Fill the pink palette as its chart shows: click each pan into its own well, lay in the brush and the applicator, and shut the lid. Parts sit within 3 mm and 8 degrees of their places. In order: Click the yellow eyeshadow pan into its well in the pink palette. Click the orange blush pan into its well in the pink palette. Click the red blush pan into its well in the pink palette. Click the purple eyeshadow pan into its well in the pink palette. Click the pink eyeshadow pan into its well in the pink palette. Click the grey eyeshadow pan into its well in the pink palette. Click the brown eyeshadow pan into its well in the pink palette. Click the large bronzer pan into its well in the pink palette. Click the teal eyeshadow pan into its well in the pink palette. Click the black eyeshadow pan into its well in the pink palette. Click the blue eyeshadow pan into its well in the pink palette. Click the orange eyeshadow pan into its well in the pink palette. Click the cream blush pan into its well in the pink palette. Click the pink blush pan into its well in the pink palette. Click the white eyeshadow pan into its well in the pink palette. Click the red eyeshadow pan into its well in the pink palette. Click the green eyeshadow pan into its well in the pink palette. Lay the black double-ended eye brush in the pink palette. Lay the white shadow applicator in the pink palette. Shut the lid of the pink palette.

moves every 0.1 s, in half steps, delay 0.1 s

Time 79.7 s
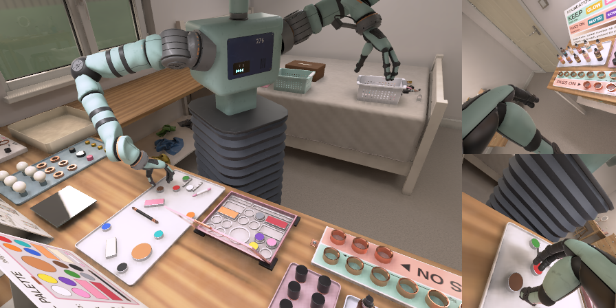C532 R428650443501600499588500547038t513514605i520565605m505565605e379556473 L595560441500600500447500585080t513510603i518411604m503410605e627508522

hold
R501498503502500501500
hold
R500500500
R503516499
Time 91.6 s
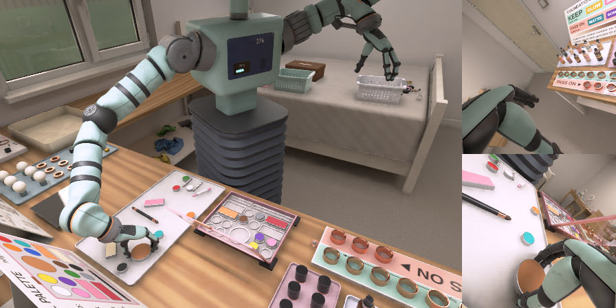C532 R429658375500600500594500534052t512505605i520570605m505570605e402580427 L595560440500600500448500585080t513510603i518411604m503410605e627508522

Rt501512499m500495499
Rt501512499i499493500m500494499
Rt500512499
Ri499493499m500493499
hold
hold
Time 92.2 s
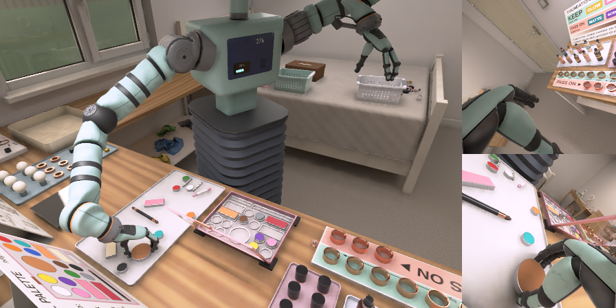C532 R429658375500600500594500534049t513507605i520569605m505569605e402580427 L595560440500600500447500585080t513510603i518411604m503410605e627508522

R502486504
R506474509500502500500
R514460519500504500500
R526450529500506500500
R543448544501510498500
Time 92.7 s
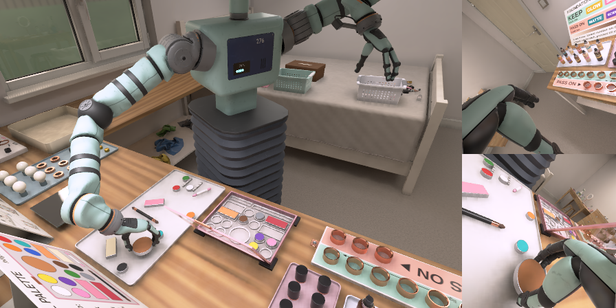C532 R432650378499600500595501532049t513507605i520569605m505569605e397576432 L595560440500600500448500585080t513510603i518411604m503410605e627508522

R558452561501512498500e464484548
R566460571501512498500e469492551
R572470573501512498500e478500545
R578478567501514498500
R586484558501514498500
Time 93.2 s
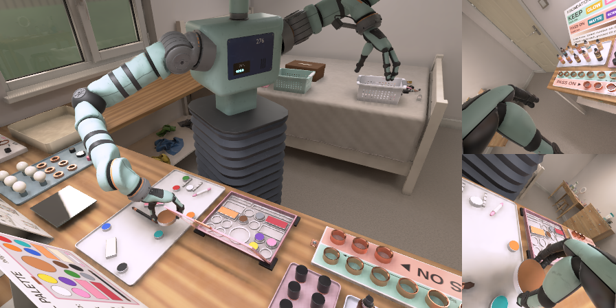C532 R451641395499600500598501520049t513507605i520569605m505569605e389573443 L596560441500600500447500585080t513510603i518411604m503410605e627508522

R594494539499514497500
R599504517499514497500
R600516493501514498500
R597522475501514498500
R593526463498514499500
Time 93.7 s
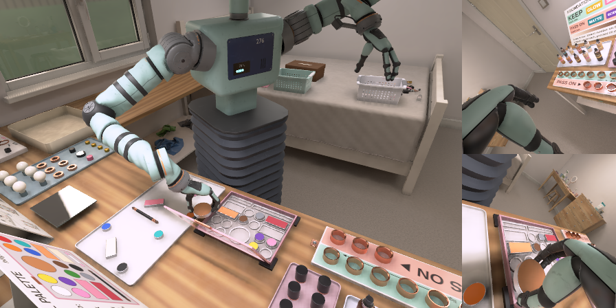C532 R477644397499600500600501507049t513507605i520569605m505569605e399585437 L596560440500600500447500585080t513510603i518411604m503410605e627508522

R590528461498514499500
R577522469498512499500
R563516477498508499500
R547512483498506499500
R531508489498504499500
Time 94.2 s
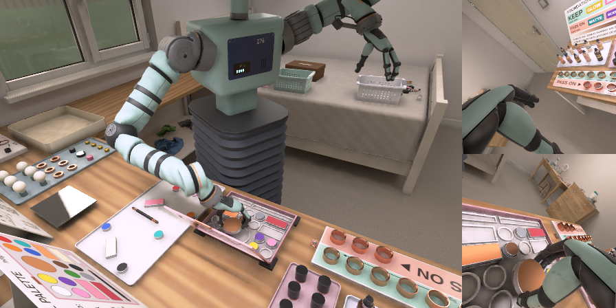C532 R496651389500600500600500497049t512507605i520569605m505569605e415596429 L596560440500600500447500585080t513510603i518411604m503410605e627508522

R515502495
R503498499500502500500
hold
hold
R503512502
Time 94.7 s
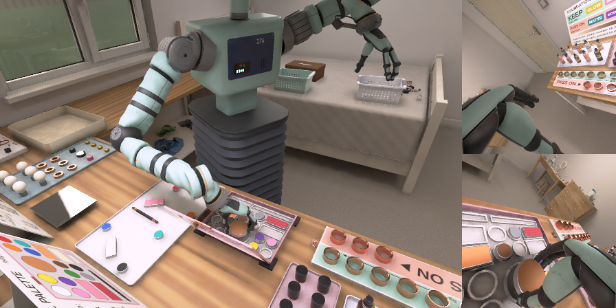C532 R498651388500600500600500496049t512507605i520569605m505569605e416597428 L596560441500600500447500585080t513510603i518411604m503410605e627508522

R506524502
R504520501
R500512500t500509500i499495500m500496499
R499506502t500503500i500498500m500498500
Rt500499500i500501500m500501500
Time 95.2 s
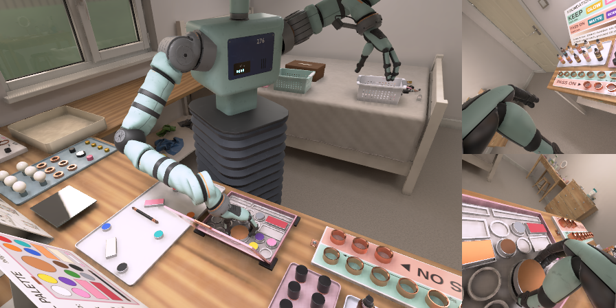C532 R499657388500600500600500496050t512506605i520569605m505569605e419599429 L596560440500600500448500585080t513510603i518411604m503410605e627508522

Rt500499500i500501500
Rt500499500i500502500m500502500
Rt500498500i500503500m500503500
Rt500497500i500503500m500503500
Rt500498500
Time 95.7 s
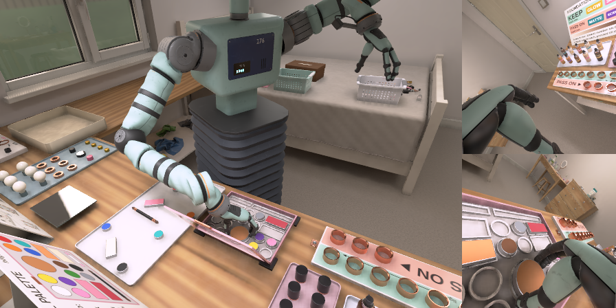C532 R499657388500600500600500496056t512504605i520573605m505572605e419599429 L596560440500600500447500585080t513510603i518411604m503410605e627508522

R501494503t501500500i500502500m500503500
R499486502t500501500
R499478502
hold
R499492502
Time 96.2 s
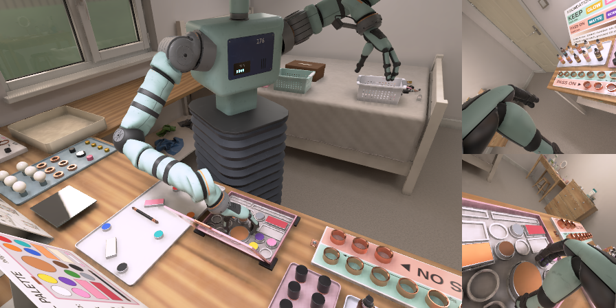C532 R499654388500600500600500496059t513503605i520574605m505575605e418598429 L596560440500600500448500585080t513510603i518411604m503410605e627508522

hold
Rt500505500i500494500m500494500
Rt500510500i500488500m500489500
Rt500511500m500489500
Rt500509500i500495500m500495500
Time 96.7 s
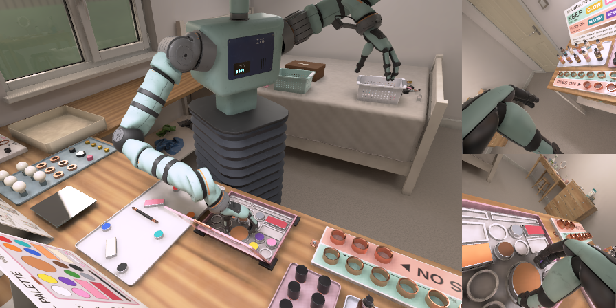C532 R499654388500600500600500496042t513511605i520565605m505566605e418598429 L596560440500600500448500585080t513510603i518411604m503410605e627508522

Rt500503500i500498500m500497500
Rt500503500
Ri500497500m500497500
Ri500499500m500499500
R499500502
R496504502
R495508504
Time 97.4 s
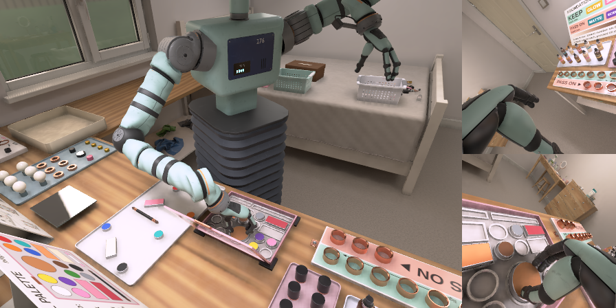C532 R498654388500600500600500496033t513516605i520562605m505562605e418598429 L596560440500600500447500585080t513510603i518411604m503410605e627508522

R498508503
R499506502
R499506502
hold
hold
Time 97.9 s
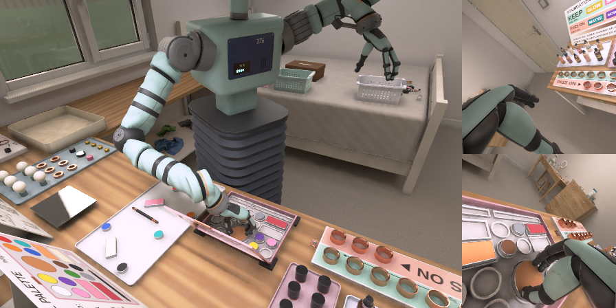C532 R498655388500600500600500496034t512516605i520562605m505562605e418599429 L596560441500600500448500585080t513510603i518411604m503410605e627508522

R492490505t500497500i500504500m501504500
R481476507498498499500
R467458510i500503500m500503500
R451452516500496500500t500499500
R430460524500494500500m500499500
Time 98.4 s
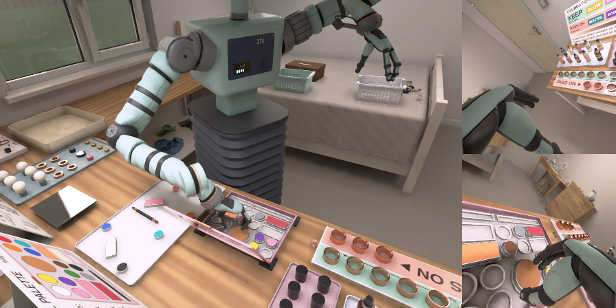C532 R491648390500600499600500497040t512513605i520566605m505566605e410594431 L596560440500600500448500585080t513510603i518411604m503410605e627508522

R412472526500494500500
R402482527502494501500
R398492524502492501500
R399498520503492499500
R399504513500492500500e462466544
